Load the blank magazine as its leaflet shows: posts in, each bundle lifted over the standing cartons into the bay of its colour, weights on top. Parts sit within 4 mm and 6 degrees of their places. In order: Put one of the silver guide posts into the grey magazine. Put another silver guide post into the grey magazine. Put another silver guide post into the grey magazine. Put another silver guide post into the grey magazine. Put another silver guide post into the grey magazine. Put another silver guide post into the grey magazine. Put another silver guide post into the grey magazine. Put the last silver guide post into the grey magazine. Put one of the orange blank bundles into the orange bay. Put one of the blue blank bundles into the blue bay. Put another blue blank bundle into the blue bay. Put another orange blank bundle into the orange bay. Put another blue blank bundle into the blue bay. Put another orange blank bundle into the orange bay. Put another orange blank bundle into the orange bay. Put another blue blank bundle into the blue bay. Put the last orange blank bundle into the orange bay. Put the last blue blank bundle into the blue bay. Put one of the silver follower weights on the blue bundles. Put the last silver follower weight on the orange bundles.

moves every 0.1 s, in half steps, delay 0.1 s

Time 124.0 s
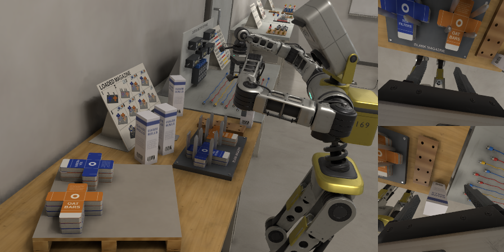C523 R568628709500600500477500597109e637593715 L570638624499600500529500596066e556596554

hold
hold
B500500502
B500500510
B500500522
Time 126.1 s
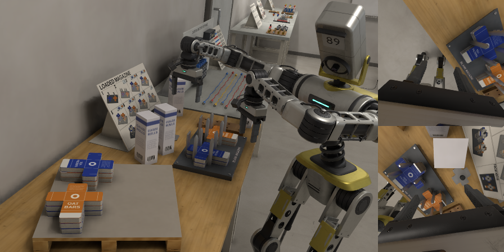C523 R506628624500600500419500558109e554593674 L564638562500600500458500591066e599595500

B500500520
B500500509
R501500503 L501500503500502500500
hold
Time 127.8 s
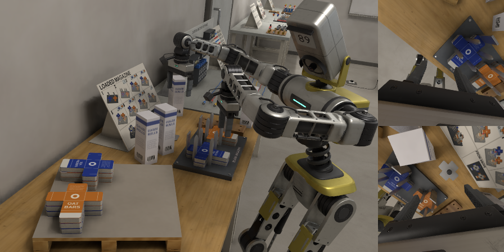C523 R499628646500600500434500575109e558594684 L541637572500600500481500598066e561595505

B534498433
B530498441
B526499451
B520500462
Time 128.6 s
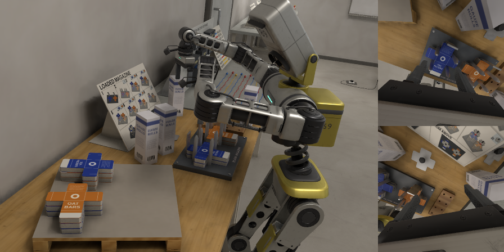C523 R504628677500600500458500591109e570594696 L522638594500600500509500600066e523595523

hold
hold
hold
B500500495
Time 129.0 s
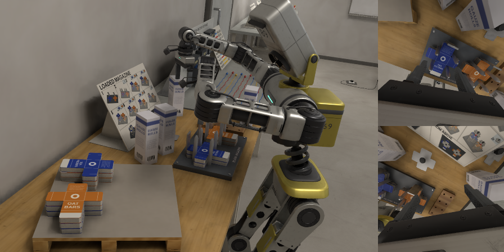C523 R503628676500600500458500591109e570593696 L523638594500600500509500600066e523595523

B500500483
B500500469
R502500504 L501500503 B500500456
B500500445
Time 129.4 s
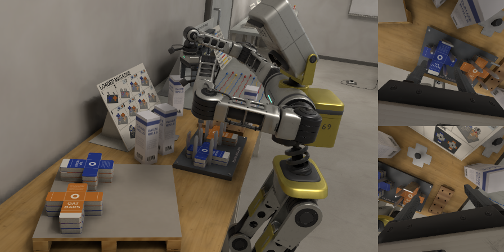C523 R510628683500600500464500593109e576593698 L524638599500600500516500599066e521595527

R502500501 L502500501 B500500437
B500500431
R502500501 B500500427
B500500426
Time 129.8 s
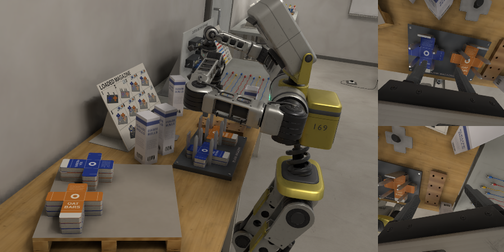C523 R535628700500600500483500599109e600594702 L532638615500600500535500594066e514595544

B500500428
B500500433
B500500441
R498500499 B500500451
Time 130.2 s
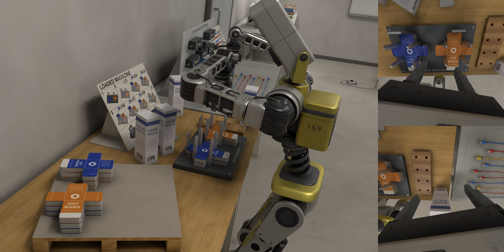C523 R564628713500600500504500600109e629594700 L543638631500600500554500584066e511595565

B500500463
B500500476
R498500499 B500500490
R497500498 L498500499
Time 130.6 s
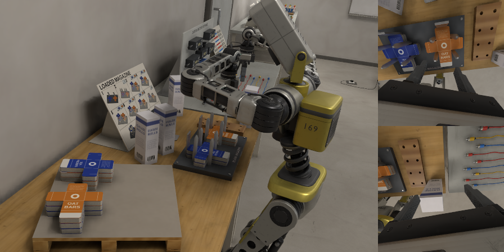C523 R578628717500600500514500599109e644594697 L549638637500600500562500578066e511595577

hold
hold
hold
L489498491500498500515e492488487
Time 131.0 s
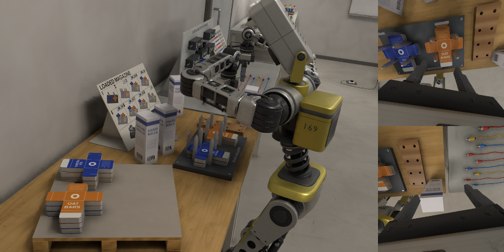C523 R578628716500600500514500599109e644593697 L549638637500600500562500578066e510595577

L473494480502496501500e483472472
L450488463502492501500e470476451
L433484449501490503500
L422482440502488504500
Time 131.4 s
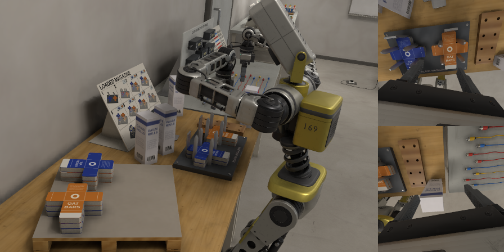C523 R578628716500600500514500599109e644594697 L541636631499600501559500581081e507591571

L419480437502488504500
L416480435502486504500
L416480435502486504500
L416480435501486506500
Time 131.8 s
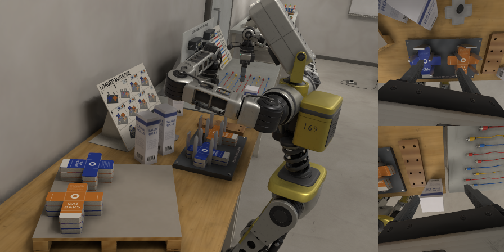C523 R578628716500600500514500599109e644594697 L523632617496600503550500586081e498591553

L416482435501486506500e491474415
L416486435501488503500e496474411
L416486435501488503500e498494420
L414490434501486506500
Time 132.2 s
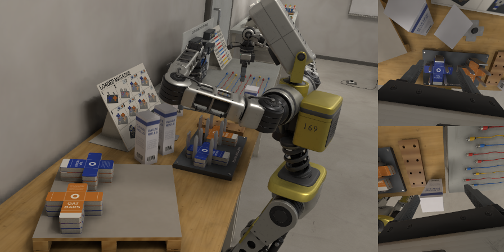C523 R578628716500600500514500599109e644594697 L505628603493600504542500591081e495587534

L413494436501486506500
L414496434501486506500
L414496434501486506500
L414498434499486504500
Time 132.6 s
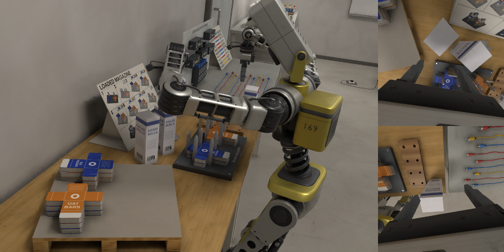C523 R578628716500600500514500599109e644593697 L485626589489599504532500595081e496589518

L414500434499486504500
L414504434501486506500
L414506434501486506500
L416510435501486506500
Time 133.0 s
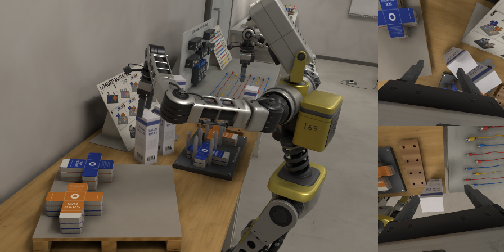C523 R578628716500600500514500599109e644593697 L466627574485599504522500598081e498592508

L416512435501486506500
L414514434499488504500e507504483
L416516435499488504500e504502491
L416520435500486507500e501506496
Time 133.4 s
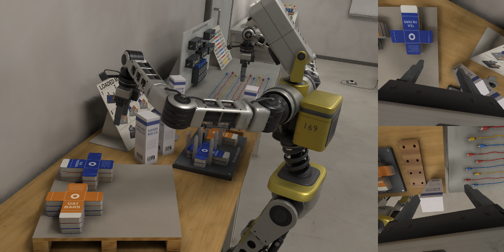C523 R578628716500600500514500599109e644593697 L448630560482598502512500599081e499594503

L416522435500486507500e500506500
L417522436501486506500
L416522438501486506500
L416522438498488506500
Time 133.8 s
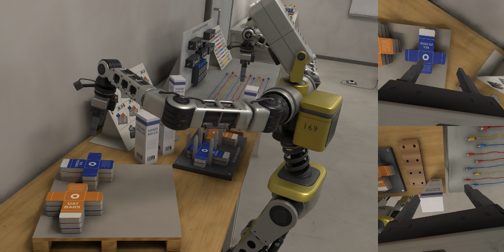C523 R578628716500600500514500599109e644593697 L429635545478598501501499600081e499595503

L421524441498488506500
L435530453499490504500
L449538464499492504500
L470540480
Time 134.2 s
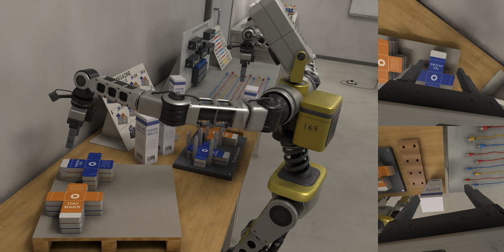C523 R578628716500600500514500599109e644593697 L414641533476597498493500600081e496596512

L486542493501498503500
L494534501
L498526503
L501514503
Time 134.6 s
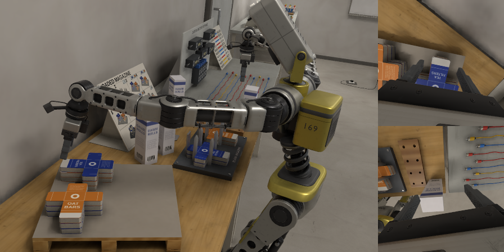C523 R578628716500600500514500599109e644593697 L411649531474597498491500600081e495600516

hold
hold
L499512502
L499528502
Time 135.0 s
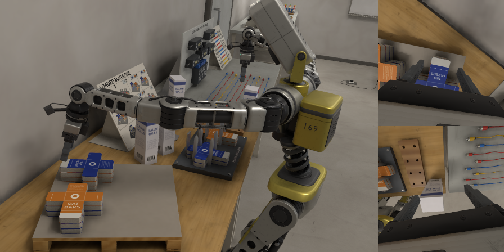C523 R578628716500600500514500599109e644593697 L411650531474597498492500600081e495600515

L501540503
L502544501
L500538500
L500526500
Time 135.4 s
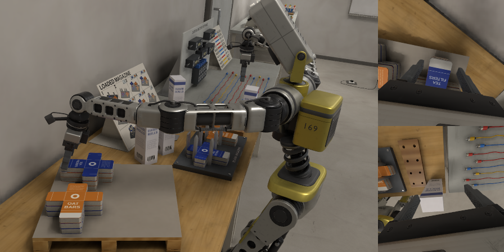C523 R578628716500600500514500599109e644593697 L411659531474597498492500600081e495604515

L500512500
L500504500
hold
L500500500500500500460
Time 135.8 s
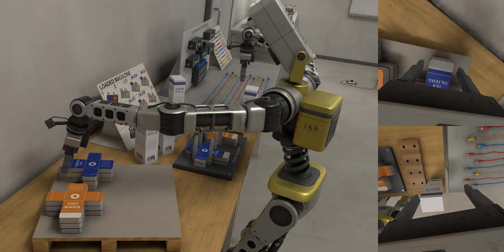C523 R578628716500600500514500599109e644593697 L411661531474597498492500600081e495606516

L500498500
hold
hold
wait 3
L500482500
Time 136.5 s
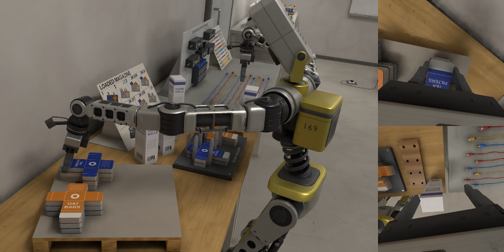C523 R578628716500600500514500599109e644593697 L411661531474597498491500600055e495606515

L503464502500498500500
L514448504500492500500
L528440509498484499500
L542444516499476497500
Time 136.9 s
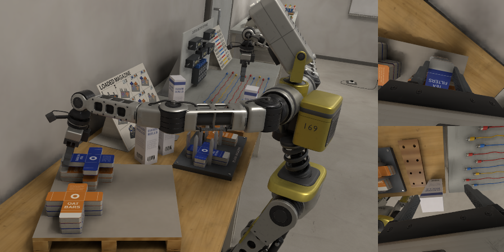C523 R578628716500600500514500599109e644593697 L412655532474596497489500599055e496603513

L555454522501468498500
L561460523500464500500
L565460526501462498500
L566458527501462498500
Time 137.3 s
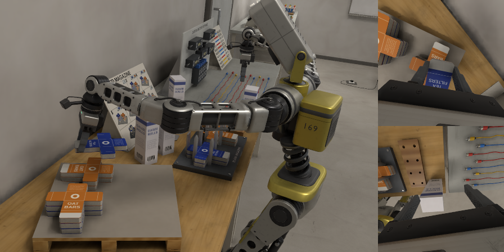C523 R578628716500600500514500599109e644593697 L423644536475596491467500594055e498598504

L566458527499462497500
L568458528499460497500
L567458529501460498500
L565458528501462498500
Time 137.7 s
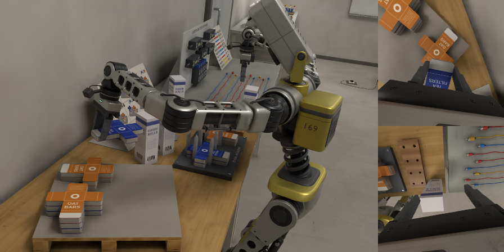C523 R578628716500600500514500599109e644593697 L437635542479596484441500581055e500595501

L566460527501462498500e502478504
L568464528501462498500e501472506
L568466531501460498500e502466508
L568472531501460498500e503462509
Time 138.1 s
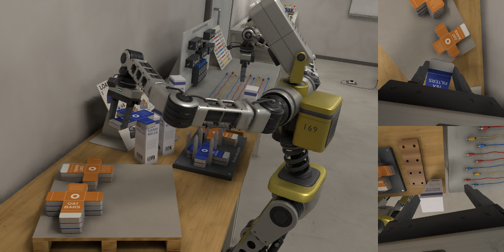C523 R578628716500600500514500599109e644594697 L452626547484596479420500561055e500591501

L568480531501462498500e506462509
L568486531501462498500e506462509
L570490529501462498500e507460512
L570494529501462498500e508462510
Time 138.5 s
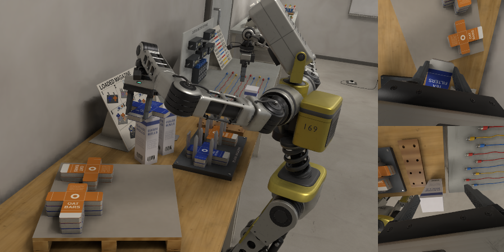C523 R578628716500600500514500599109e644593697 L467622554490596476406499535055e502583503

L568496531501460498500e508462513
L568498531501460498500e510460514
L570500529500462500500e510466514
L568500531500462500500e505478515
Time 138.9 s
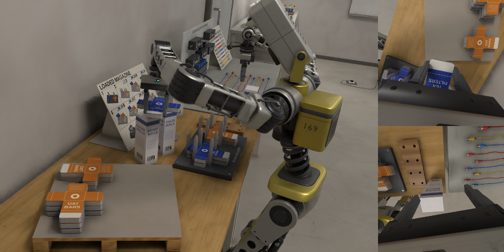C523 R578628716500600500514500599109e644593697 L482621560499596474400500506055e504574506

L568502531503462499500e502486516
L568504531503460499500
L568508531501460498500
L567510532500462500500
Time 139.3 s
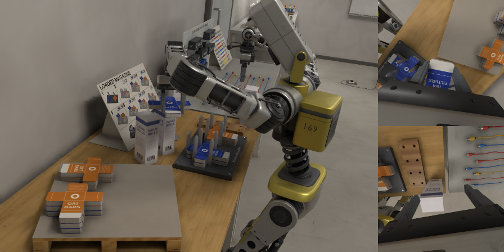C523 R578628716500600500514500599109e644594697 L497622567506597475403500477055e504570509

L567514532500462500500
L568516531503462499500
L568518531503460499500e504484519
L568520531500460500500e501488524
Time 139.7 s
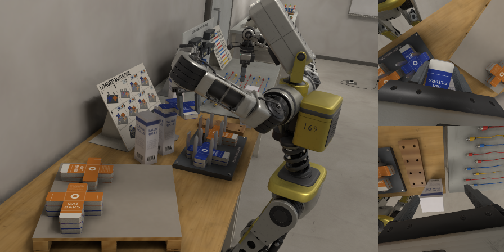C523 R578628716500600500514500599109e644593697 L512625573513597477414500450055e504568514

L567522532500462500500e497496527
L567522532502462501500
L566520531502462501500
L566520531502462501500
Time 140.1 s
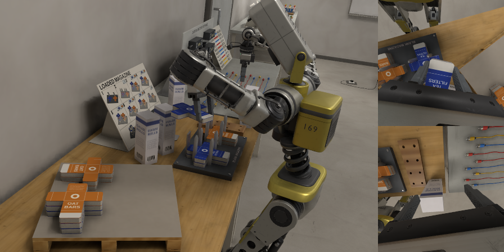C523 R578628716500600500514500599109e644594697 L527630580519597482432500427055e504566520

L566522531501462498500
L561522531501462498500
L556522527502466501500
L548526522502472501500
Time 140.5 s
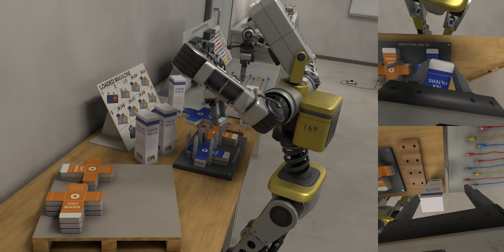C523 R578628716500600500514500599109e644594697 L542635587524596488456500410055e505563528

L537536517500480500500
L519540510500488500500
L507540504
L502532501502498501500
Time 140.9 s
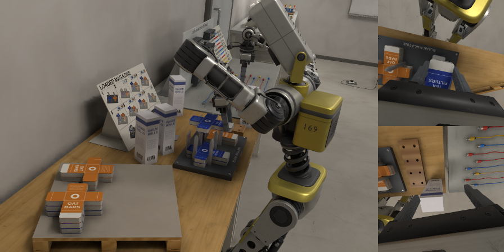C523 R578628716500600500514500599109e644594697 L550642591525596492470499404055e506562536

L500524500e500500512
L500514500
L500504500
hold
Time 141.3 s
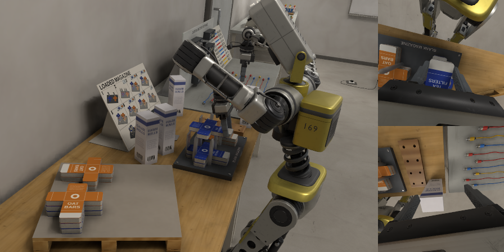C523 R578628716500600500514500599109e644593697 L550648591525597493471500404055e505563538

hold
hold
L500510500
L500520500
L500530500
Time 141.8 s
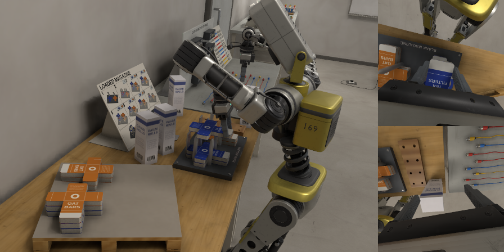C523 R578628716500600500514500599109e644593697 L550649591525597493471500404055e505563539

L499536502
L500546500
L500554500
L500556500
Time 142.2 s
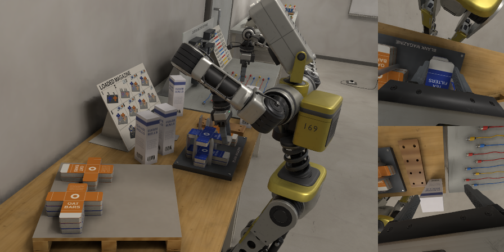C523 R578628716500600500514500599109e644593697 L550657591525597492471500404055e504567543

L499550502
L500536500
L498524499
hold
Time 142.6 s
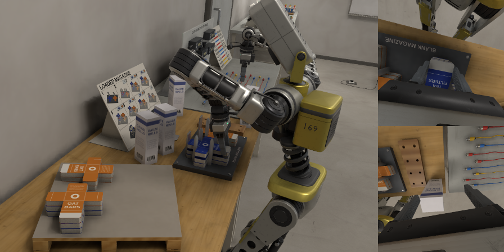C523 R578628716500600500514500599109e644593697 L550668591525597492471500404055e502572548

L500502500
hold
hold
L500500500500500500511
hold
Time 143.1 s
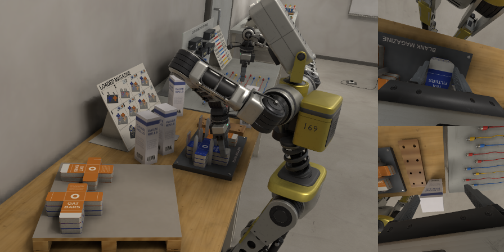C523 R578628716500600500514500599109e644593697 L550669591525597493471500404055e502573549

hold
hold
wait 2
L500484500
L498464499
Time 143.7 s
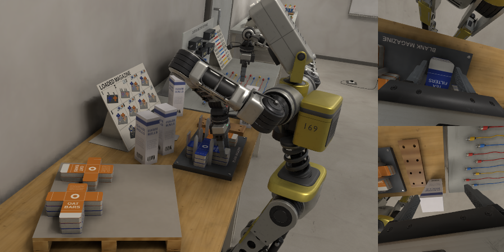C523 R578628716500600500514500599109e644593697 L550669591525597493471500404066e502573549

L491442492500502500500
L478426483500506500515
L457424467500514500500
L440432453500518500500
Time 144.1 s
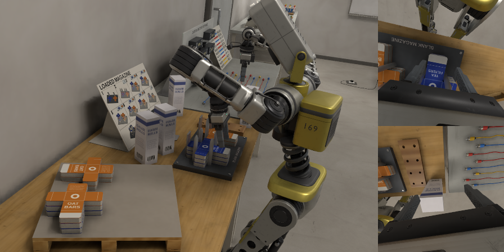C523 R578628716500600500514500599109e644593697 L546655588524597492468500405081e503567540

L429442444500520500500
L422450440499524502500e510504401
L417460436499524502500e514512409
L414470434499524502500e513522415
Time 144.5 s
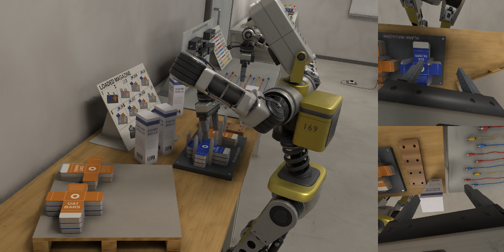C523 R578628716500600500514500599109e644593697 L531643576522597489453501412081e504567518

L411482432499524502500e512530424
L409492431499526502500e509542432
L409498431499526502500e508552441
L409502431499524502500e511546447
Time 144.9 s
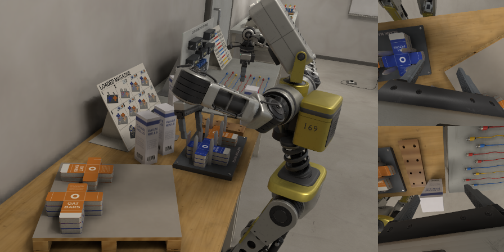C523 R578628716500600500514500599109e644593697 L512639562519597486438501422081e506574500

L410502429499524502500e514534457
L410502429499524502500e514526464
L407502430499524502500e513524470
L407502430499524502500e509520479
